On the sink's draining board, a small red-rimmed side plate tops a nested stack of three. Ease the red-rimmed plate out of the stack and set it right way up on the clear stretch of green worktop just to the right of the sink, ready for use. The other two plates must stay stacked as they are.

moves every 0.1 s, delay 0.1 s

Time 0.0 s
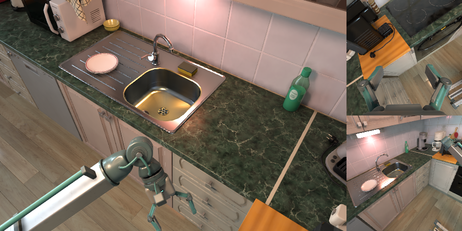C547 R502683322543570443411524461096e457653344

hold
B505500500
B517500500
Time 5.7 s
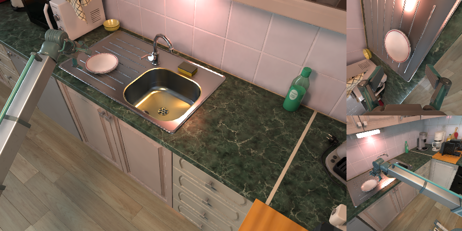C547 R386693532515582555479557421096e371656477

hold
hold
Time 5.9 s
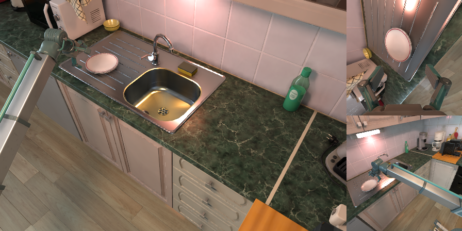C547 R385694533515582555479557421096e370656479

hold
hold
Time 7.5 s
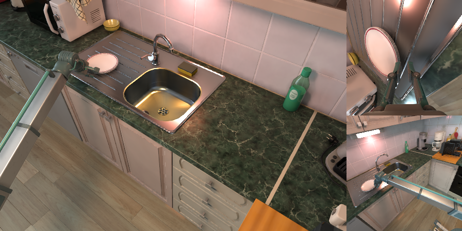C547 R387726540515582555479557421016e372685485

R501500505
R501500503
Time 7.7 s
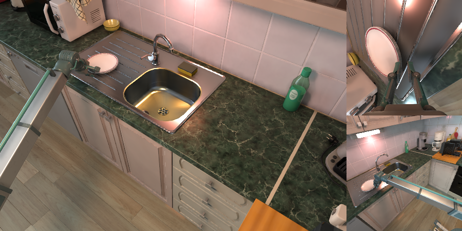C547 R387726542515582555479557421016e372685486

R500500502
hold
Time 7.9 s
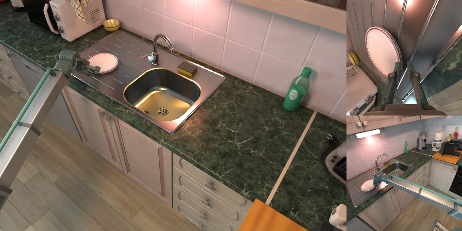C547 R387726542515582555479557421016e372685487

R500500501
hold
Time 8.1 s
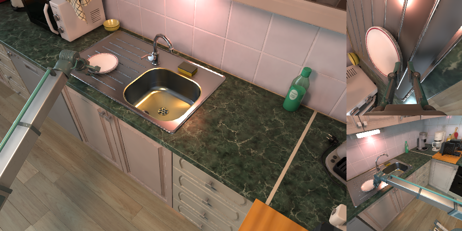C547 R387726542515582555479557421016e372685487

hold
hold
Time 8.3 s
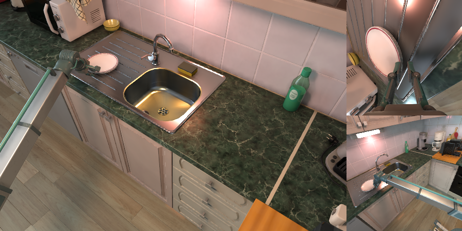C547 R387726542515582555479557421016e372685488

R501503504
R502505508
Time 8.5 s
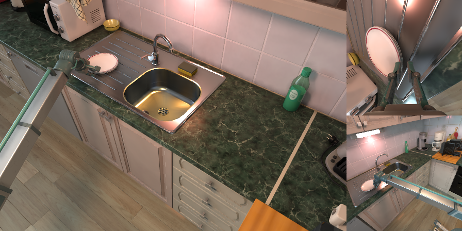C547 R387726543515582555479557421016e372685488

R503506511
R503505512
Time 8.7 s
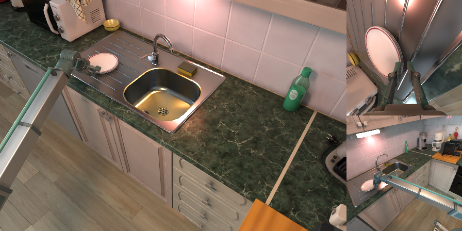C547 R388727544515582555479557421016e373686489

R503502511
R503501511
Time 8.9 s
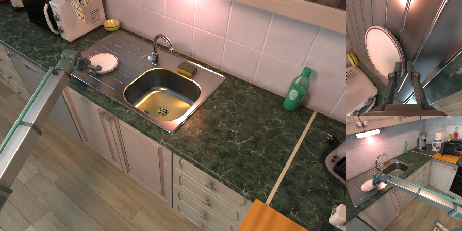C547 R388728546515582555479557421016e373686491

R503500510
R502500509
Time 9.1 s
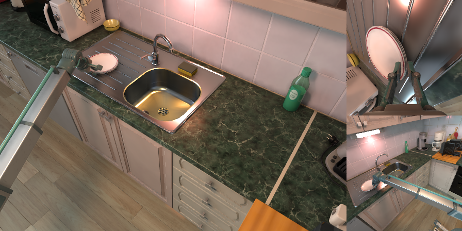C547 R389728548515582555479557421016e374687492

R501501504
R500502500
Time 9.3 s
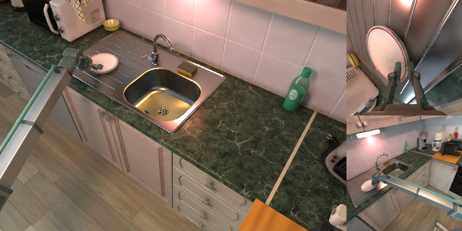C547 R389728549515582555479557421016e374687494

R499502498500500500484
hold
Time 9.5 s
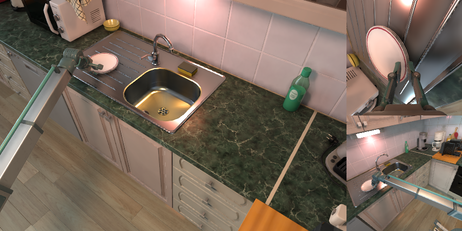C547 R389728549515582555479557421016e374687494

hold
hold
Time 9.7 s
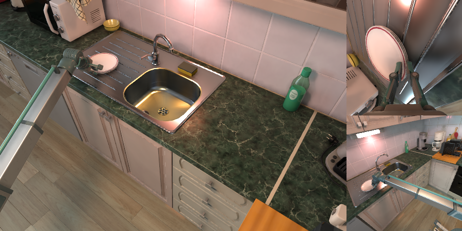C547 R389729549515582555479557421007e374687494

hold
R501501500
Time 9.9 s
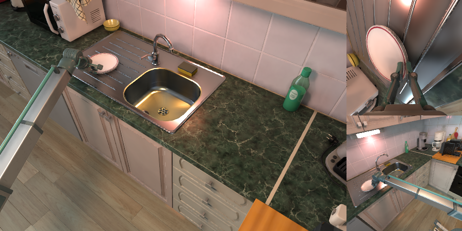C547 R389728549515582555479557421005e374687494

hold
hold
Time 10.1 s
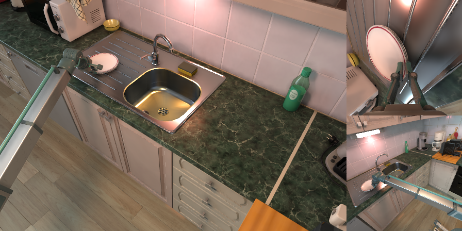C547 R389728549515582556480558421005e374687494

R501501500500501501500
R500498499504501500500
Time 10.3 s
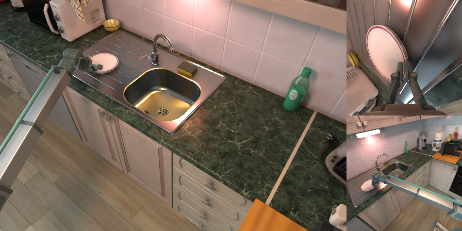C547 R389728549515582556480558421005e374687494

R500495499509501499500
R500494499514500497500
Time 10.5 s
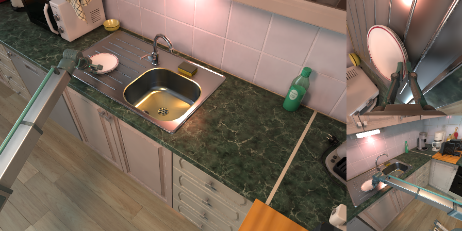C547 R389728549516580558480560423004e374687493

R500494499517500496500
R500496499520500495500
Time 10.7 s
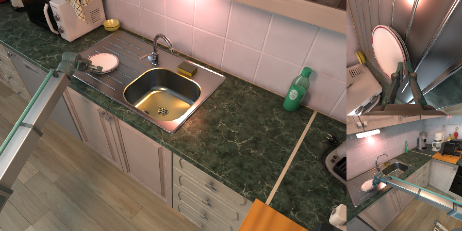C547 R389727549517575564481567428004e373689490

R500496499521500495500
R500496498521500494500
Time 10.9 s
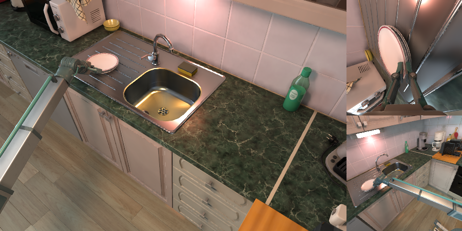C547 R389726549519566573483575436003e372692485

R499496498520500495500
R499496498514500496500
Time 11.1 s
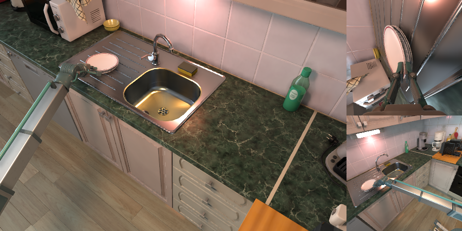C547 R389726548521556580486583446003e371697480

R499498499508500498500
hold
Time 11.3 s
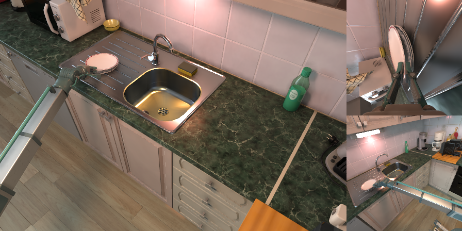C547 R389725548522548585488587453002e370701476

hold
hold
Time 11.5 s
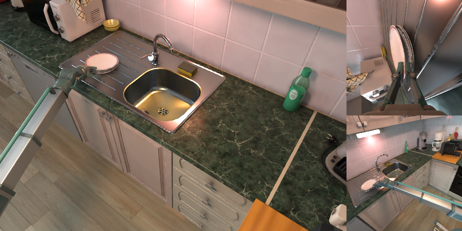C547 R389725548523547585488588454002e369702476

R498494491498500501500
R496489482495500501500
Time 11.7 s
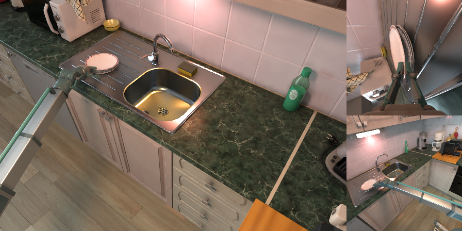C547 R389725548523547585488588454002e369702476

R493487472495500502500
R491490467
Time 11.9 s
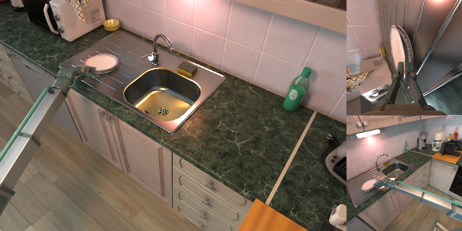C547 R388723545522550584487586451002e369700474

R491504466506500499500
R491516468514500496500
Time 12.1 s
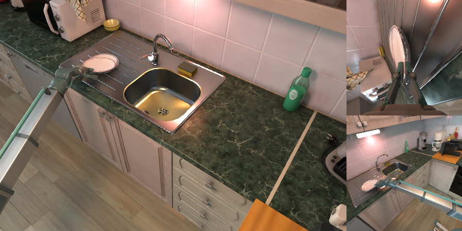C547 R386722539522552583486586450002e368697470

R493517473515500496500
R494510478511501497500
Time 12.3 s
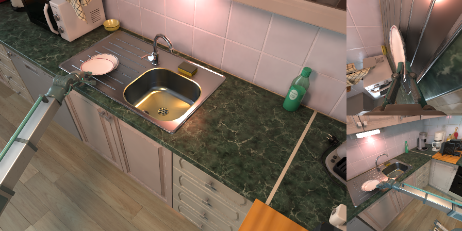C547 R385725534523543587489590458002e366702462

R496502484
R497499490501500500500
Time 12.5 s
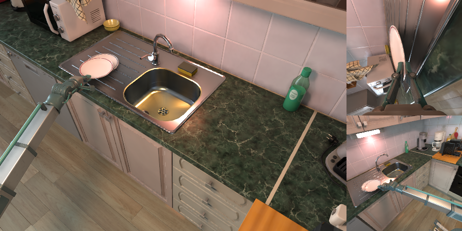C547 R384726530524538589490593464002e364708456

R499498495
R500499498
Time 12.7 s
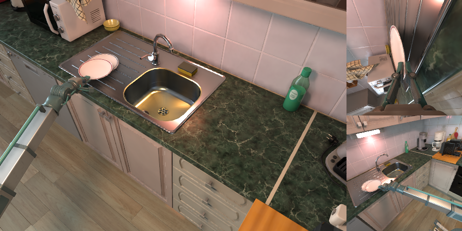C547 R383726528524537590490593464002e363708454

hold
hold
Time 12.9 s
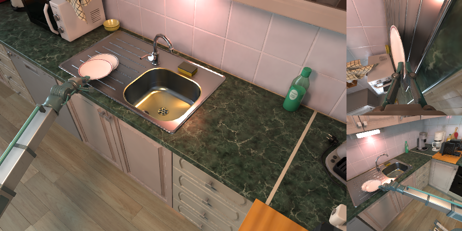C547 R384726528524538590490593464002e363708453

R500500500500500500510
R500500500500500500508
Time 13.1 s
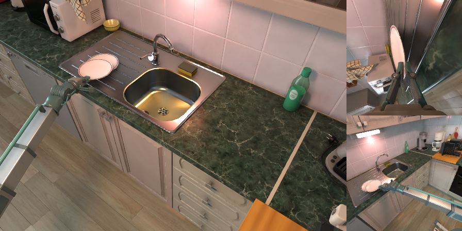C547 R384726528524538590490593464002e363708453

hold
hold
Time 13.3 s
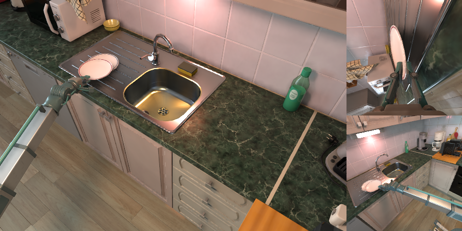C547 R384726528524538590491593463013e363708453

hold
hold
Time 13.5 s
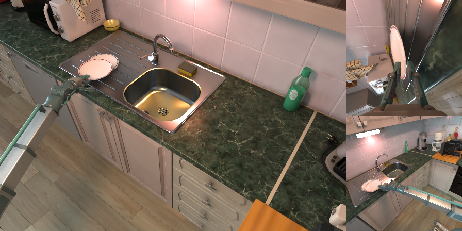C547 R384726528524538590491593464016e363708453

R501501504
R502503510
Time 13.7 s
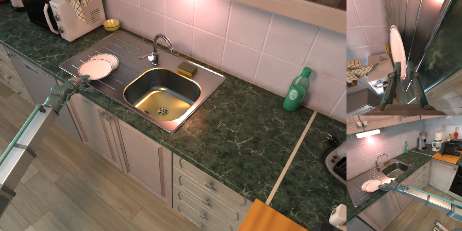C547 R384726528524538590490593464016e363708453

R504505514
R504506515
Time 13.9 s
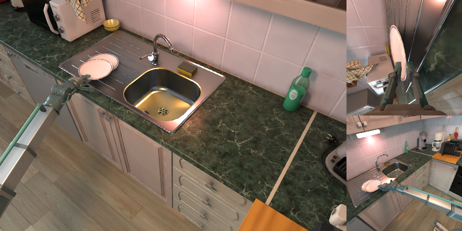C547 R384726530524538590490593464014e364708454

R503505513
R502504510
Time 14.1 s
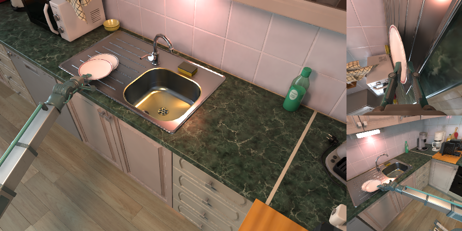C547 R385728532524538590490593463014e364709457

R501502506
hold
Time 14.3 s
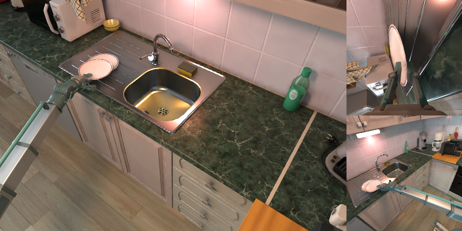C547 R385728534524538590490593463014e365710459

hold
R500500500500500500486
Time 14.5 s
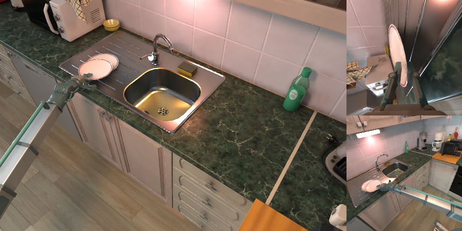C547 R385728534524538590490593464014e365710460

hold
hold
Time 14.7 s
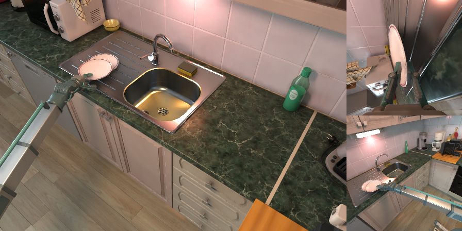C547 R385728534524538590490593464012e365710460

hold
hold
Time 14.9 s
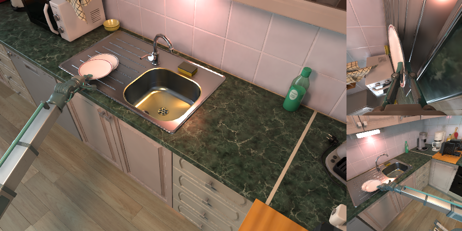C547 R385729534524538589490592463004e365710460

hold
R500497500
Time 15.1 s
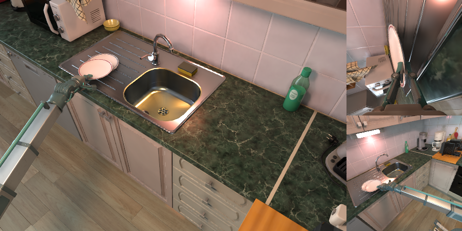C547 R385729535524538589490592463003e365710460

R500493500
R500488500
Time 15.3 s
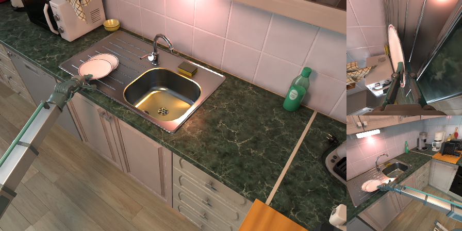C547 R385728535524538589490592463003e365710460

R500484500
R500479499
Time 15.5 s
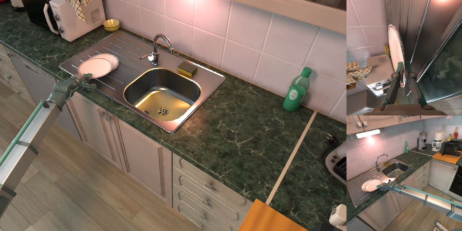C547 R385726535524538589490592463003e365708460

R500475499502500500500
R500476499
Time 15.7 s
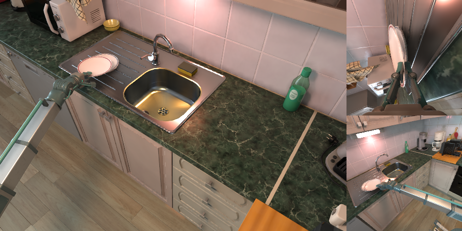C547 R385723535524539589490592463003e365706460

hold
R500493500
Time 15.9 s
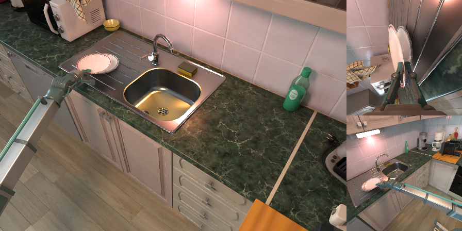C547 R385719534524538590490593463003e365702460

hold
hold
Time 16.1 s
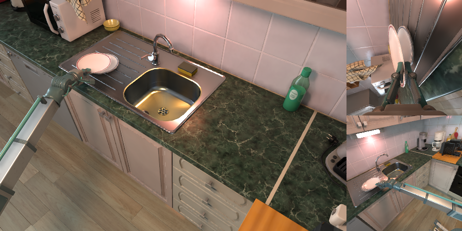C547 R385718534524538590490593464003e365701460

hold
R506498496501501500500
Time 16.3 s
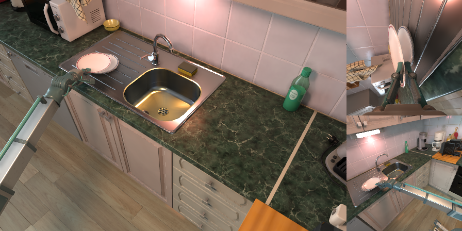C547 R385718534524538590490593464003e365701460

R513497491501502500500
R525495483501504500500
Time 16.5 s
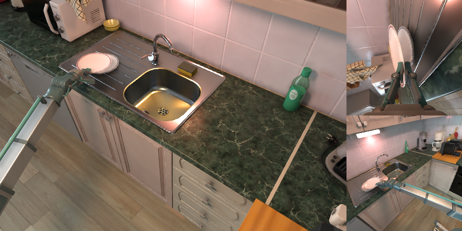C547 R386718534524538589490593464003e365701460

R535493476501505499500
R546492470501506499500
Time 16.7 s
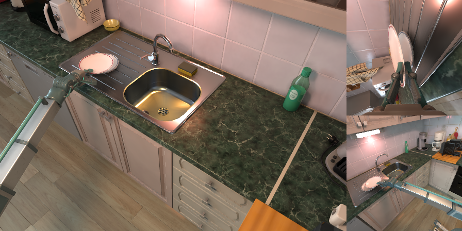C547 R390717531526538589489593464003e367700458

R552492465500507500500
R557493463500508500500
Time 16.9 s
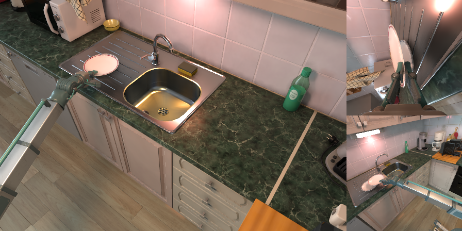C547 R398716526529537588488593465003e372699454

R558494463500508500500
R559497463501508500500
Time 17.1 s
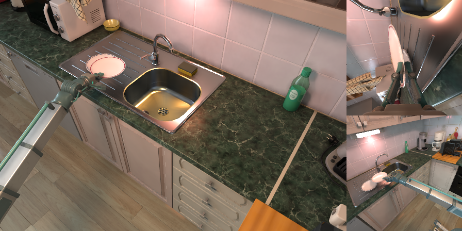C547 R408715519533538586486592465003e378698449

R559498463501508500500
R559499462501508500500
